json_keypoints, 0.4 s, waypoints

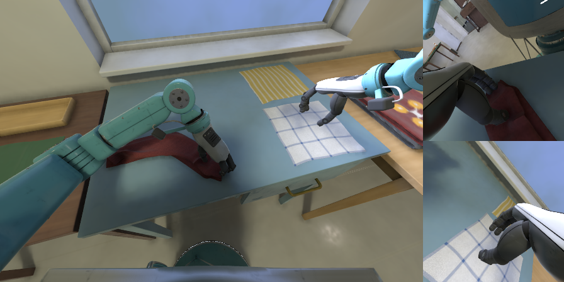R 517 -295 904, 0 0 -100, 91 42 0, 46, tips 15 17 124, 21 77 125, 4 78 125. L 405 -7 806, 1 0 -100, 58 81 0, 49, tips 15 -14 124, 21 -78 125, 4 -78 125. Base. Head 0 54. Camera 203 0 1211, 58 0 -81, 0 -100 0
{"right": {"points": [516.8, -294.0, 1024.3, 486.8, -308.4, 904.4, 546.4, -280.8, 904.2], "thumb": [15.2, 16.7, 124.3], "index": [21.1, 77.3, 125.1], "middle": [4.1, 77.5, 125.4]}, "left": {"points": [404.0, -7.2, 925.9, 424.8, 20.7, 806.1, 384.9, -35.0, 805.7], "thumb": [15.0, -14.5, 124.0], "index": [21.1, -78.2, 125.5], "middle": [3.8, -77.8, 125.0]}, "base": [0.0, 0.0, 0.000], "head": [-0.001, 0.949]}

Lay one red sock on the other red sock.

{"right": {"points": [517.7, -293.8, 1023.9, 487.5, -308.5, 904.1, 547.3, -280.7, 903.7], "thumb": [15.3, 16.4, 124.3], "index": [21.0, 77.4, 125.1], "middle": [4.1, 77.6, 125.4]}, "left": {"points": [405.8, -5.1, 918.9, 422.6, 18.7, 798.9, 388.6, -28.8, 798.9], "thumb": [14.9, -19.5, 124.0], "index": [21.1, -73.2, 125.5], "middle": [3.8, -72.8, 125.0]}, "head": [0.001, 0.948]}
